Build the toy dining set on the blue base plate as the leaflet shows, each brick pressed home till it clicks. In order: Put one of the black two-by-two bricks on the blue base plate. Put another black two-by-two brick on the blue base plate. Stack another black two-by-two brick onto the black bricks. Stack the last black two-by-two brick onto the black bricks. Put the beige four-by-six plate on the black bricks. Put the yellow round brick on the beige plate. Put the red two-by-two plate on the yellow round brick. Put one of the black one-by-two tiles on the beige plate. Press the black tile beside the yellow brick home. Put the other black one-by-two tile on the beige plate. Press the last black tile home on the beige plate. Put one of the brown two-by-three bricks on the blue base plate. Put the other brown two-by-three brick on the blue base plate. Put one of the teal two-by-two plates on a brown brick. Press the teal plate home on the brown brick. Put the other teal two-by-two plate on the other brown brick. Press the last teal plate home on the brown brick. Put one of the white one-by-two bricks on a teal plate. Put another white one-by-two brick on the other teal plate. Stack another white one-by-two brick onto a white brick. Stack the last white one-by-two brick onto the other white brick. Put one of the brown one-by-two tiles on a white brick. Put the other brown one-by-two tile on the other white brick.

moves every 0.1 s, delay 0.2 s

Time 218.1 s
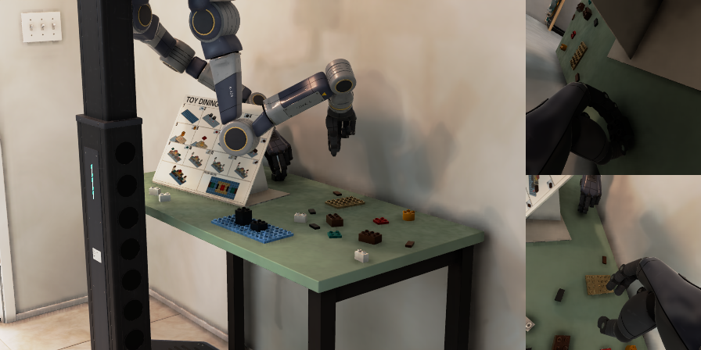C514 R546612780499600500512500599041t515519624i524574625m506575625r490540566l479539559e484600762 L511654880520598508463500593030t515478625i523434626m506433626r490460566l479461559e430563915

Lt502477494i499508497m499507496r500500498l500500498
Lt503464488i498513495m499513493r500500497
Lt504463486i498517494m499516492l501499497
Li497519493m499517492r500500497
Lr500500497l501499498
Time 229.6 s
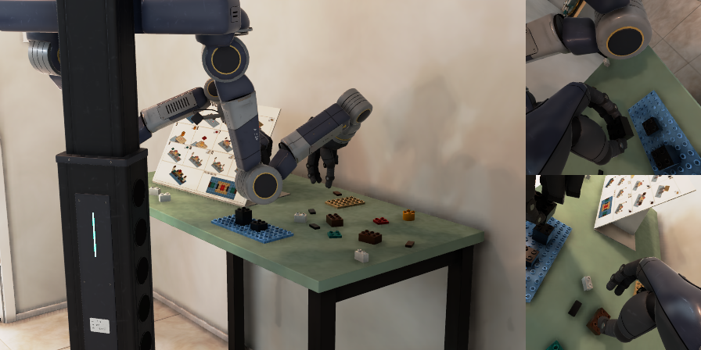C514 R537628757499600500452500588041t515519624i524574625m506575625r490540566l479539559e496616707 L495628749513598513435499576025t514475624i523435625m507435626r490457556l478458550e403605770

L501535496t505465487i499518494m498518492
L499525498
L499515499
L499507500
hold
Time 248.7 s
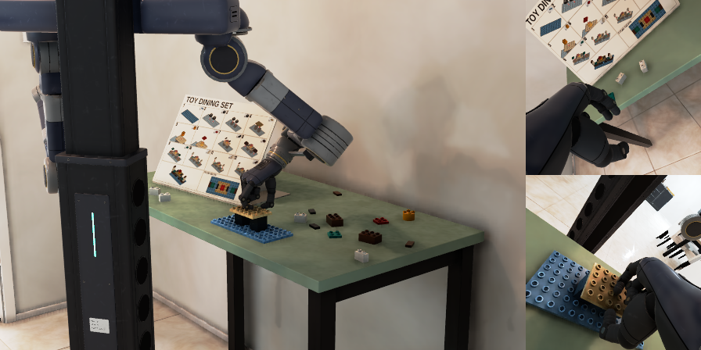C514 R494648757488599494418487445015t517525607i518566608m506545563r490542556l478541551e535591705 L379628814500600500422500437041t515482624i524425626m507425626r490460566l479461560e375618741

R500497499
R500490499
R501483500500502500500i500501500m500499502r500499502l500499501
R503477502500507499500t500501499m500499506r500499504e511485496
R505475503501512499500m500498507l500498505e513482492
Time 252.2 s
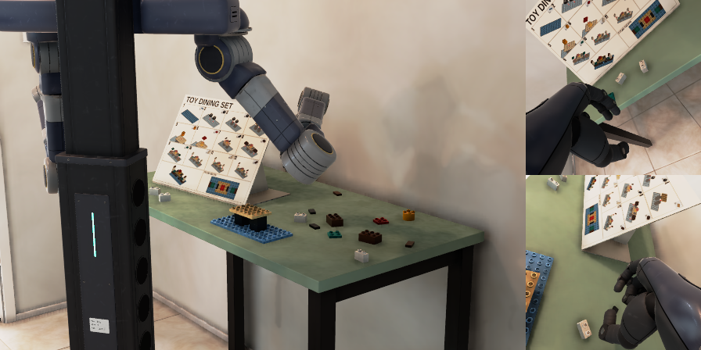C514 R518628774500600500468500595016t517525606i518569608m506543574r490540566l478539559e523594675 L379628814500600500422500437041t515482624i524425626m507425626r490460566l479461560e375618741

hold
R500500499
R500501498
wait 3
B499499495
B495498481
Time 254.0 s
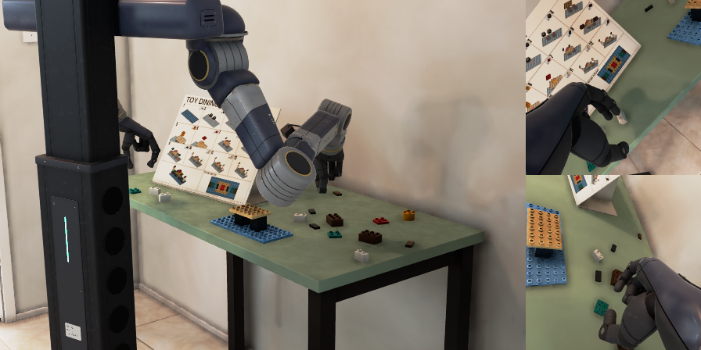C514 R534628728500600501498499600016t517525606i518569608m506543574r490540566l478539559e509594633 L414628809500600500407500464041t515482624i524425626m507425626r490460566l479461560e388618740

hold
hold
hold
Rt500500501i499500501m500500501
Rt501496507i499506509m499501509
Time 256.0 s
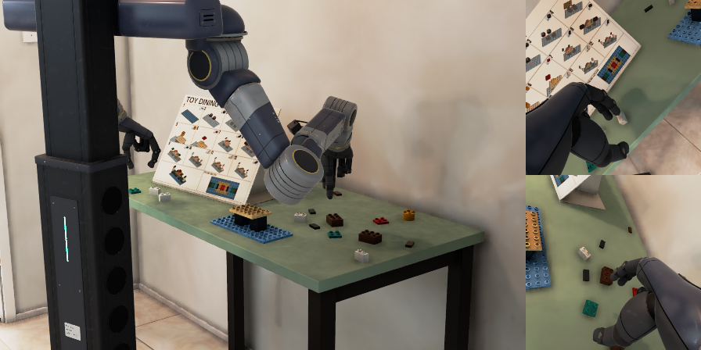C514 R541627734499600500509500600074t515504624i524593626m506593626r490540566l478539559e513594637 L413628809500600500407500464041t515482624i524425626m507425626r490460566l479461560e388618740

R537501525500515499500t500505500i500489500m500489500e522495524
R538503526501515499500t500503500i500496500m500495500e522494526
R538504527501516499500i500495500m500496500e520494528
R537505526500516499500i500498500
R537507526500515499500t501506499i500495499m500496499r500500497l500500498
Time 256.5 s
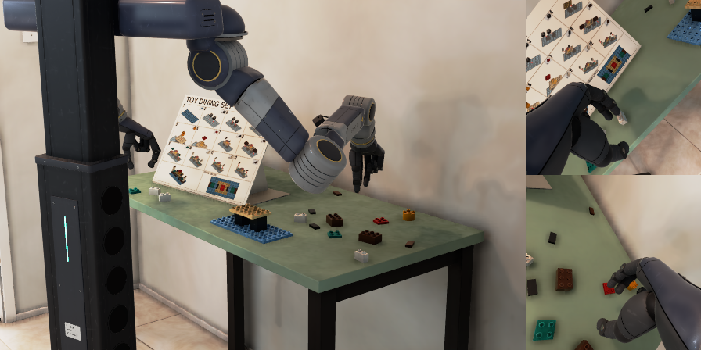C514 R562628748499600500536500593047t515516624i524579626m506578625r490540566l478539559e526592651 L414628809500600500407500464041t515482624i524425626m507425626r490460566l479461560e388618740

R537510526500515499500t500501500i500498500m500499500r500501500l501500500
R536512525500516499500r500500501
R535514524501515498500i500501500e511491534
R533519522501513498500l500500501e509491534
R530522519500512499500
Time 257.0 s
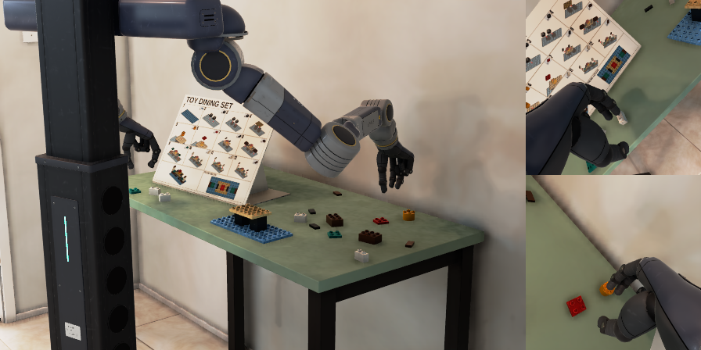C514 R583634763499600500562501578041t515519624i524575626m506575625r490540566l479539559e535588669 L414628809500600500407500464041t515482624i524425626m507425626r490460566l479461560e388618740

R522524515500510499500
R515523510500507499500
R508520504500504499500
R503514500
R500507499
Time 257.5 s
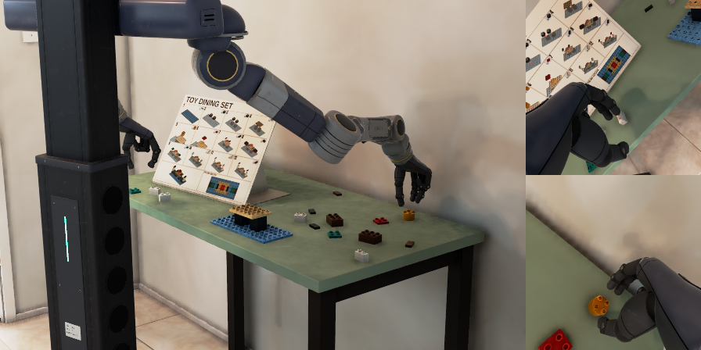C514 R596646772499600499575501566042t515518624i524576625m506575625r490540567l479539560e537585686 L414628809500600500407500464041t515482624i524425626m507425626r490460566l479461560e388618740

hold
hold
R499499499
hold
hold
R499498500
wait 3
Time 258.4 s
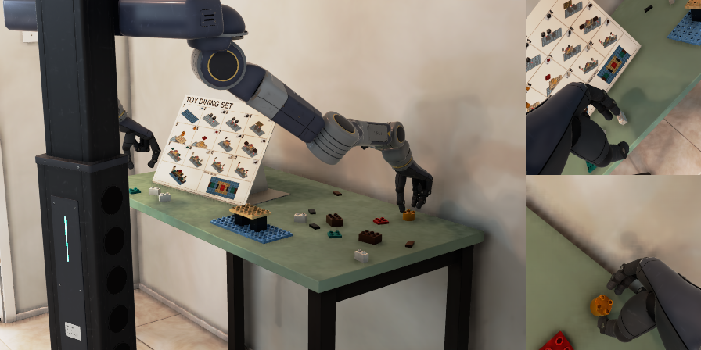C514 R596649772500600500576500565042t515518624i524576625m506575625r490540567l479539560e536586688 L414628809500600500407500464041t515482624i524425626m507425626r490460566l479461560e388618740

R499503500
R500507500501501500500
R499510500
R499510500t500502500i500497500m500498500
R499507499t500507499m500497499r500500499l500500499
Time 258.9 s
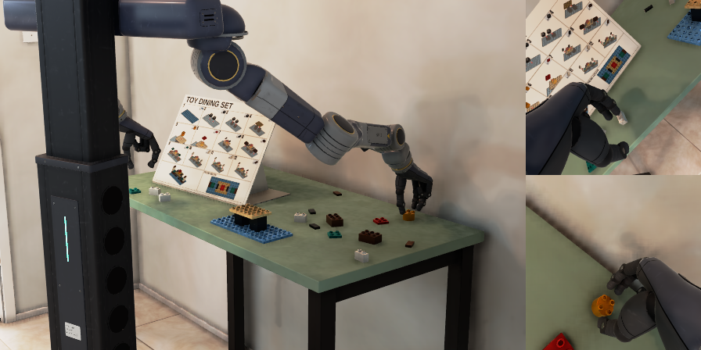C514 R597651772500600500576500565042t515518624i524576625m506575625r490540567l479539560e536586688 L414628809500600500407500464041t515482624i524425626m507425626r490460566l479461560e388618740

R499504499t500502500m500498500l500499500
Rt500508499i500497500m500496499l500500499
Rt500498500i500500501m500500501l500500501
Rt500502500i500497500m500497500
Rt500502501i500495500m500496501
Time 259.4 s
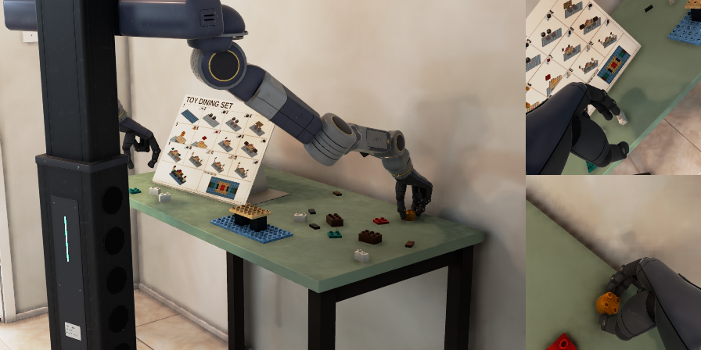C514 R597654772500600500576500565032t515525624i524572625m506571625r490540566l479539559e535587690 L414628809500600500407500464041t515482624i524425626m507425626r490460566l479461560e388618740

Ri500494500m500495500
Rt500504500i500495500m500495500
Rt500499500i500500499m500497500
Rt501514497i499493498m500494498r500500499l500500499
Rt503527491i498487496m500489495r500500497l501500497
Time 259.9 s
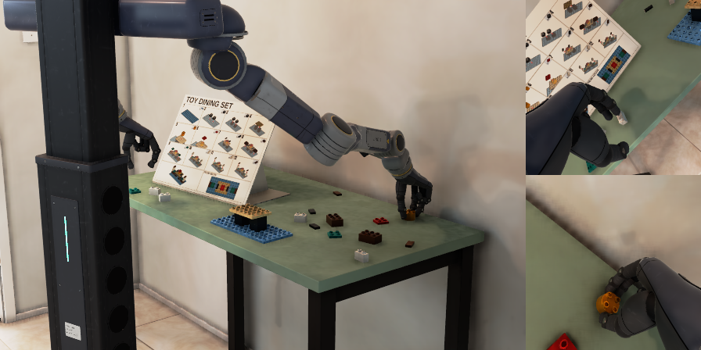C514 R597654772500600500576500565027t515525625i524567626m506567626r490540566l479539560e535587690 L414628809500600500407500464041t515482624i524425626m507425626r490460566l479461560e388618740

Rt503532488i498485496m499487494
Rr500500497l501501497
Ri498484495m499485494r500500497l501500497
Rt503530489i498483495l500500498
Rt503530488i497482494r500500497l500500498
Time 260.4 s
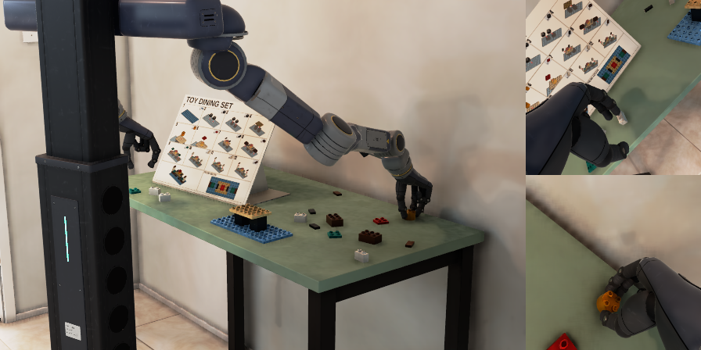C514 R597654772500600500576500565023t515528624i524567625m505566625r490540562l479539556e535587690 L414628809500600500407500464041t515482624i524425626m507425626r490460566l479461560e388618740

hold
R499498499t503532487i497482494m500484493r500501497l500501498
R498491499t503533486l500501498
R495483499i498481494l500501498
R484478496r499501499e503500484
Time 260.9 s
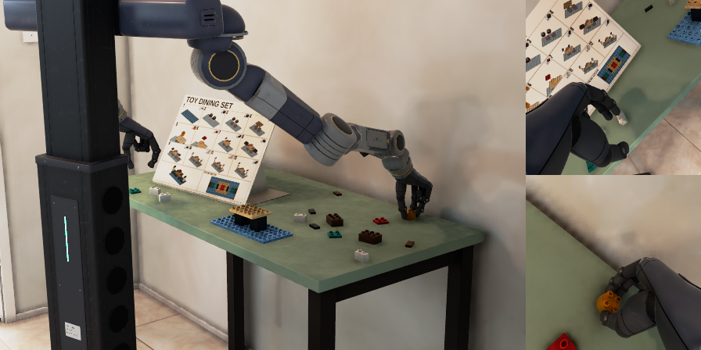C514 R596654772500600500576500565023t515528624i523567625m505566625r490540558l479540553e535587690 L414628809500600500407500464041t515482624i524425626m507425626r490460566l479461560e388618740

R470477494
R459481492t503533486r500501499l500501499
R453485491
R451488491
R450491491r499502499e487514484
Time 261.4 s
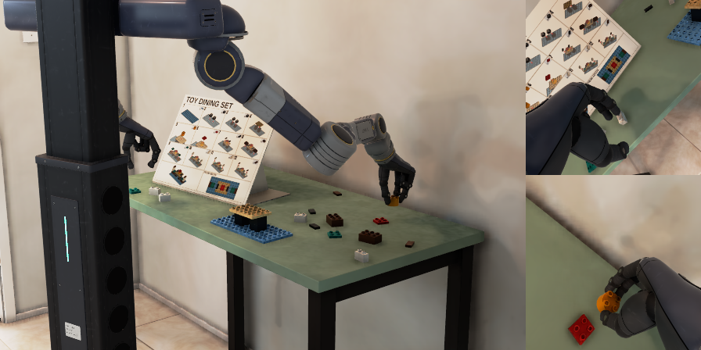C514 R582643769500600501576499565023t515528624i524567625m505566625r490542557l478541551e534590679 L414628809500600500407500464041t515482624i524425626m507425626r490460566l479461560e388618740

R450493490e486513486
R450494490e484515489
R449495490e482515491
R449496490e481514493
R449496491e481514495
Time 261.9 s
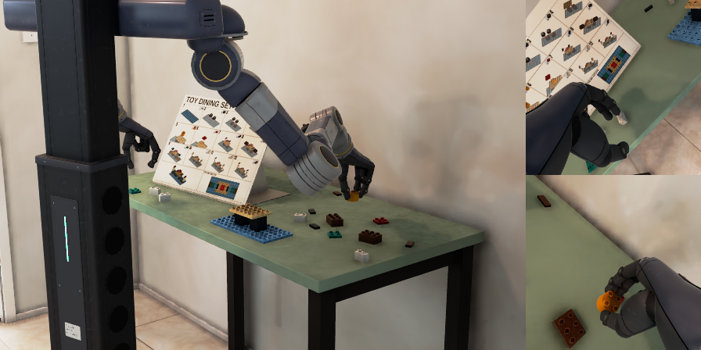C514 R555639765501600501576499565023t515528624i524567625m505566625r490543556l478542551e525599670 L413628809500600500407500464041t515482624i524425626m507425626r490460566l479461560e388618740

R449497491e480514497
R450498490e480513497
R450499490e481511498
R450499490e481510500
R450499490e483509501
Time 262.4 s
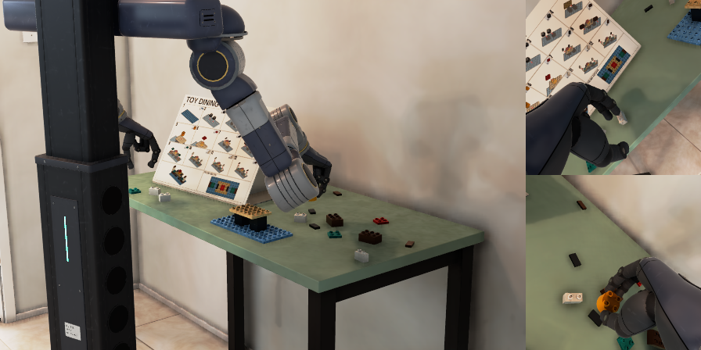C514 R524637759500600501576499565023t515528624i524567625m505566625r490543556l478542551e511608666 L413628809500600500407500464041t515482624i524425626m507425626r490460566l479461560e388618740

R450501490e485508503
R452501491e487506504
R457502492e489505506
R464503493
R477505494
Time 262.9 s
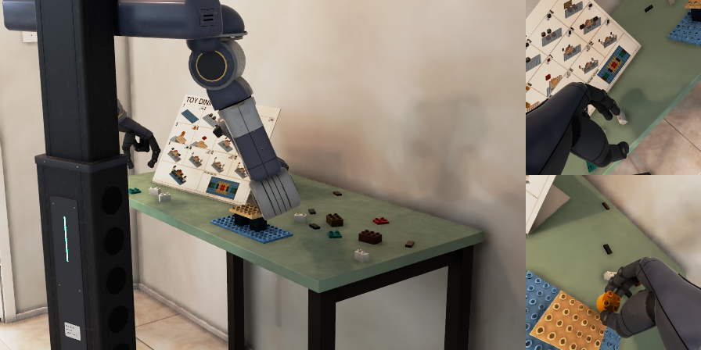C514 R499637755500600501576499565023t515528624i524567625m505566625r490543556l478542551e505612667 L413628809500600500407500464041t515482624i524425626m507425626r490460566l479461560e388618740

R488506496
R495504498
hold
hold
hold
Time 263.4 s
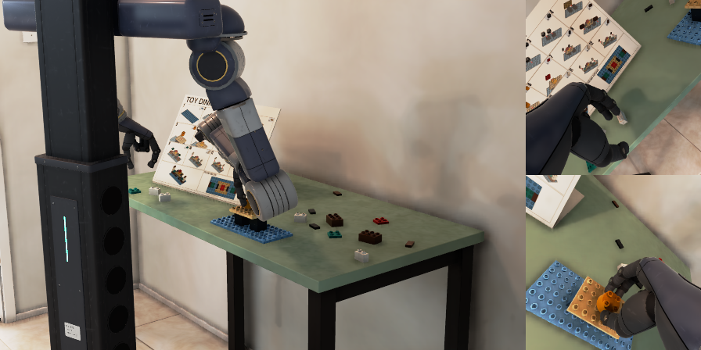C514 R490639753500600500576500565023t515528624i524567625m505566625r490543556l478542551e503613668 L413628809500600500407500464041t515482624i524425626m507425626r490460566l479461560e388618740

hold
R501500499
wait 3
R499501499502501500500
R498502498503501500500
R499502497
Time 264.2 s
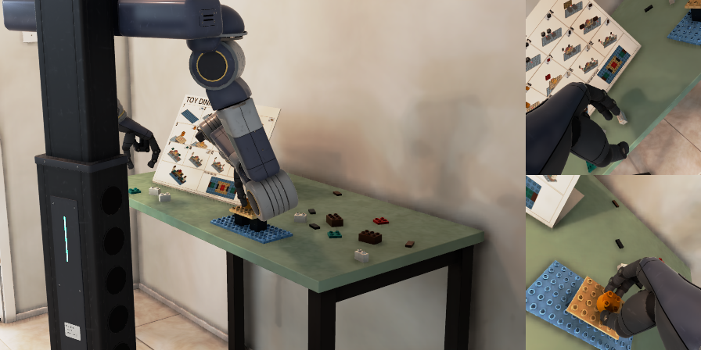C514 R491640754500600501576499565023t515528624i524567625m505566625r490543556l478542551e503613668 L413628809500600500407500464041t515482624i524425626m507425626r490460566l479461560e388618740

R500502498t502533486i497480493
R500504499
R499506500
R499507499
R499508499
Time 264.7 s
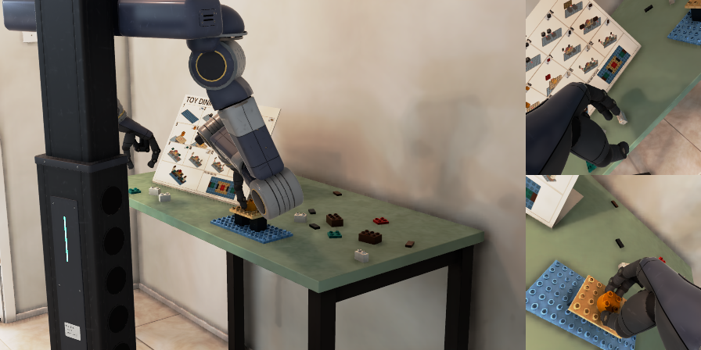C514 R490641753500600503577498564023t514528624i524566625m505566625r490543556l478542551e505611667 L413628809500600500407500464041t515482624i524425626m507425626r490460566l479461560e388618740

R500507499
hold
R499503499
R499500499
hold
hold
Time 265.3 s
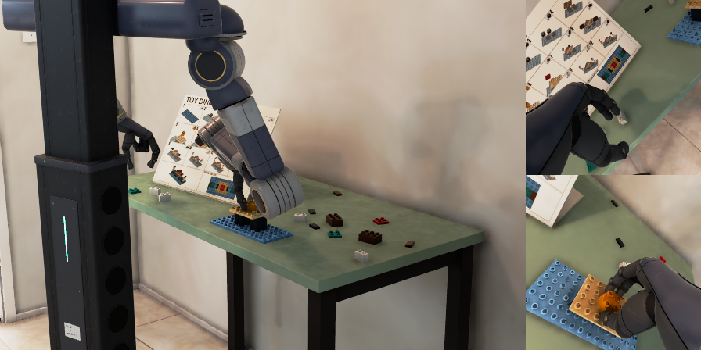C514 R490642753500600503577498564023t514528624i524566625m505566625r490543556l478542551e506611667 L413628809500600500407500464041t515482624i524425626m507425626r490460566l479461560e388618740

R499500499
hold
Rt502526491i498485495m500488495
Rt501509498i499495499m500496499
Rt500499500i500501500m500501500
Rt500498500i500502500m500502500
Rt500497500i500503500m500503500
Rt500496500i500504500m500504500
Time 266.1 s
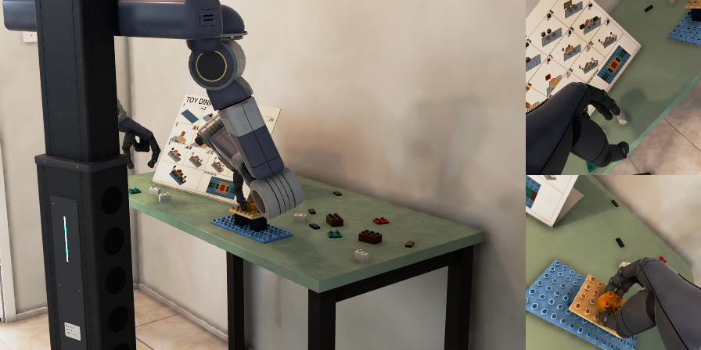C514 R490642753500600503577498564026t514527624i524567626m505567625r490543556l478542551e506611667 L413628809500600500407500464041t515482624i524425626m507425626r490460566l479461560e388618740

Rt500492500i500507500m501508500r500498504l501498502
Rt501491500i500504500m501505500l501497503
Rr500498507l500499504
Rt501499500r500500504l500499503
R500499499t500502500r500500502
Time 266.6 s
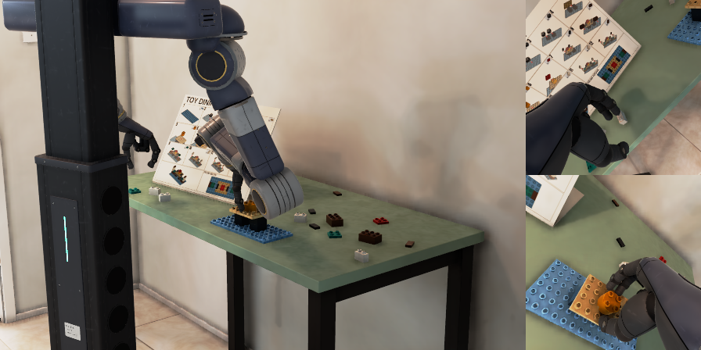C514 R490642753500600503577498564041t514519624i524575626m506575625r490541559l479540553e506611667 L413628809500600500407500464041t515482624i524425626m507425626r490460566l479461560e388618740

R500493499r500500502l501500502
R500486499l501500502
R502483500r500500502
R504484500r500500502l500500502
R503490500
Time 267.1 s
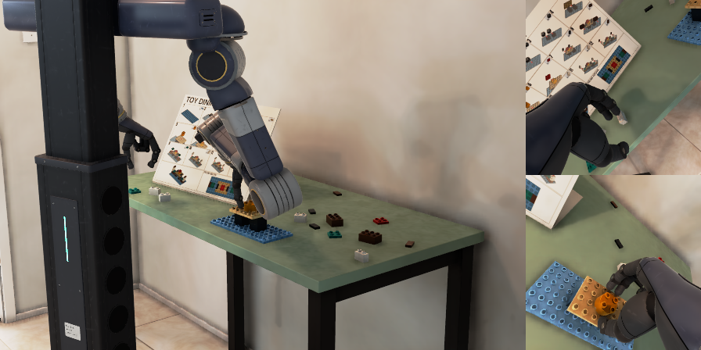C514 R490639753500600503577498564041t515519624i524575626m506575625r490541564l479539557e505612667 L413628809500600500407500464041t515482624i524425626m507425626r490460566l479461560e388618740

Rl500500502
Rr500499501
hold
hold
Rt500497501i499505501m500496498
Rt500488502i497515502m499483487
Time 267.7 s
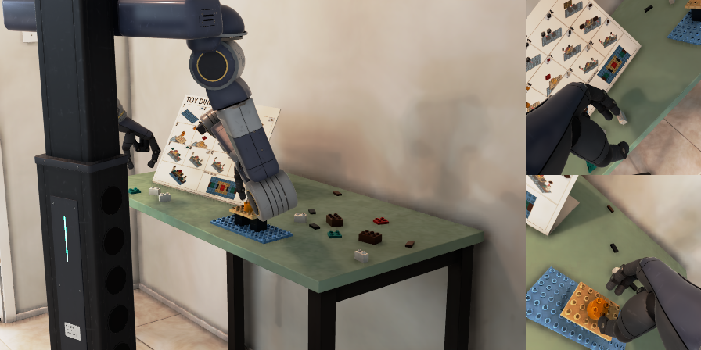C514 R492635753500600503577498564041t515519624i524575626m506575625r490540566l478539560e503613668 L413628809500600500407500464041t515482624i524425626m507425626r490460566l479461560e388618740

Rt500477501i496524500m499470468
Rt500474498i494524497m500476459
Rt501481497i494516497m501488465
Rt500491498m501498485
Rm501499494
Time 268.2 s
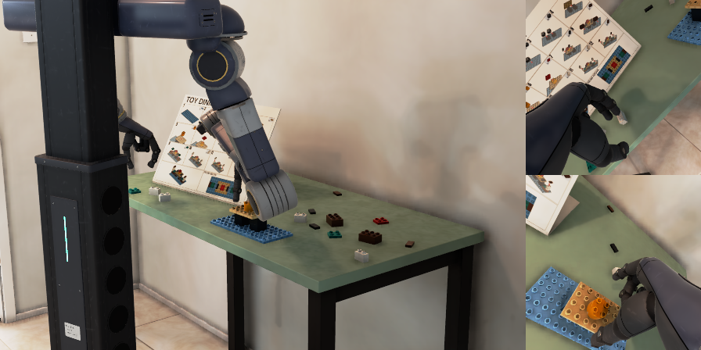C514 R492635753500600503577498564064t515494625i519602625m505544587r490540566l478539560e503613668 L413628809500600500407500464041t515482624i524425626m507425626r490460566l479461560e388618740

Ri499500500m500500497
hold
Rm500500498
hold
R501499499t500509501i500496501
R507498500t500515501i500489502
R514496502501502501500t500515498i500488501
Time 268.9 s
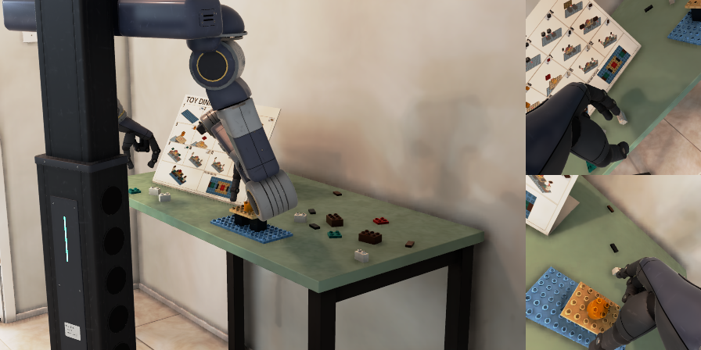C514 R492635753500600503577498564071t515488623i515605624m506543574r490540566l478539560e503613668 L413628809500600500407500464041t515482624i524425626m507425626r490460566l479461560e388618740

R525496503501504501500t500512492i500487495
R535498504501505501500t501513484i500489490
R541499505502505501500t501510486i501487483
R544500506502506501500t500505491i501490487
R546501506502506502500t500504496i500497492
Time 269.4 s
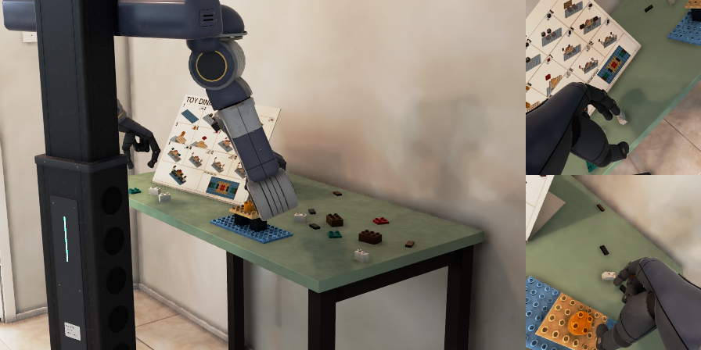C514 R503633755499600504580499560039t516510616i515586621m506543574r490540566l478539560e504612667 L413628809500600500407500464041t515482624i524425626m507425626r490460566l479461560e388618740

R546502506503506502500t500502499i499501500
R546503506503506501500t500505499i500496499m500500499r500500499l501500499
R545504506502506501500t500501500i500497500m500501500r500501500l501500500
R546505506502507501500t500505499i501495498m500500499r500500499l500500499
R546507506502507500500t500499500i500501500m500500501r500500501l500500501e517491505
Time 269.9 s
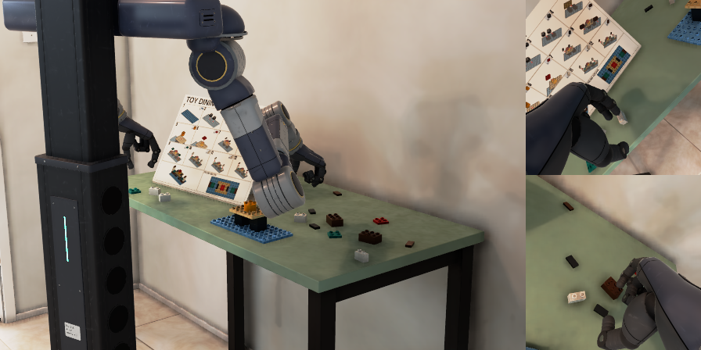C514 R528635759496600508586499551027t516518607i516577608m506543574r490540566l479539560e507610666 L413628809500600500407500464041t515482624i524425626m507425626r490460566l479461560e388618740

R545508506503506500500e518490504
R544510506503506501500
R543513506502506501500
R542515506502506500500r500500499l500500499
R539519505502505500500
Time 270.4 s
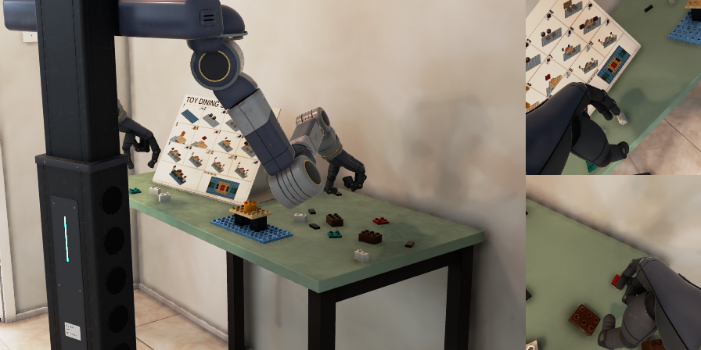C514 R554639762495599512592500540026t516519607i516575607m506544575r490540567l479539560e517606669 L413628809500600500407500464041t515482624i524425626m507425626r490460566l479461560e388618740

R534522504502505500500
R526524503502504500500e507495509
R517525502502503500500e504496507
R508520500
R502513499
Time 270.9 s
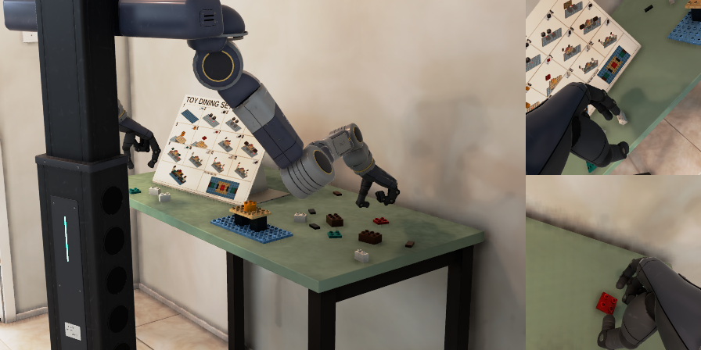C514 R574650766494599516595500531026t516518607i516575608m506544575r490540566l478539559e523602675 L414628809500600500407500464041t515482624i524425626m507425626r490460566l479461560e388618740

R499507499
hold
hold
hold
hold
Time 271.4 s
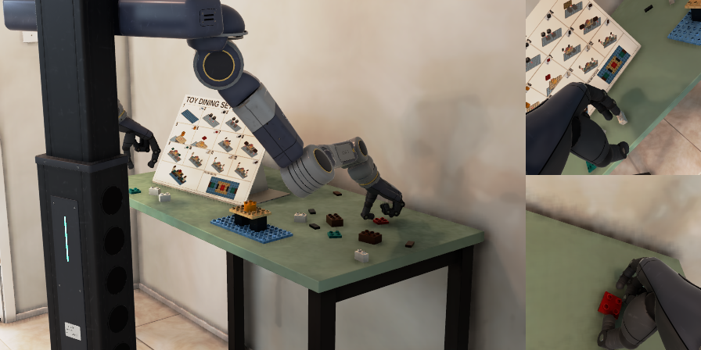C514 R577657766495598517596500530026t516518607i516575608m506544575r490540566l478539559e522602676 L414628809500600500407500464041t515482624i524425626m507425626r490460566l479461560e388618740

hold
R499499500
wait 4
R499501498
R499503498
R500504499
R500504499
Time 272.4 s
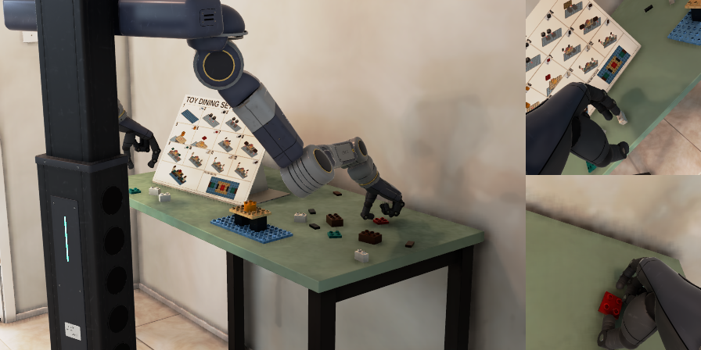C514 R577658766495598517596500530026t516518607i516575608m506544575r490540566l478539559e522602676 L413628809500600500407500464041t515482624i524425626m507425626r490460566l479461560e388618740

R499504499
R499503499
R499502500
R499501500
R499501499
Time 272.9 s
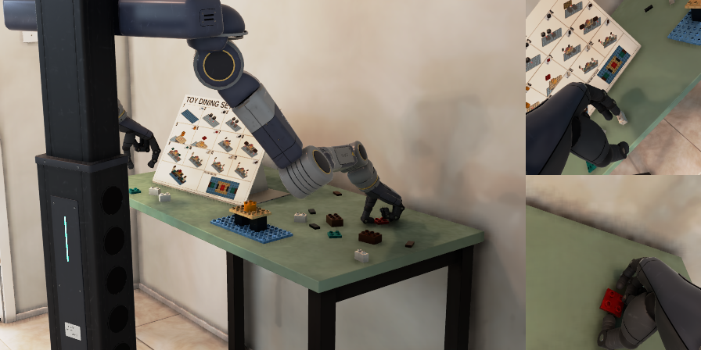C514 R577660765495598517596500530026t516518607i516575608m506544575r490540566l478539559e521602677 L414628809500600500407500464041t515482624i524425626m507425626r490460566l479461560e388618740

R499503499
R499504499499500500500
R500499500500500500500
R500499500500500500500
hold
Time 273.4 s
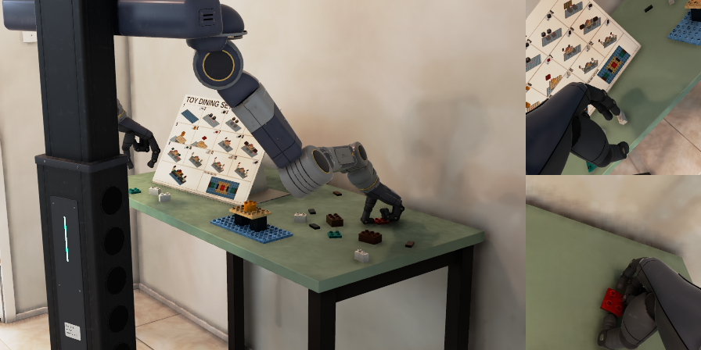C514 R577660765495598517595500530026t516519606i516575607m506544575r490540566l478539559e521602677 L413628809500600500407500464041t515482624i524425626m507425626r490460566l479461560e388618740

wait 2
R499500499
Rt501503500i501497500
Rt501505500i501495500
Ri500495500
Ri500495500
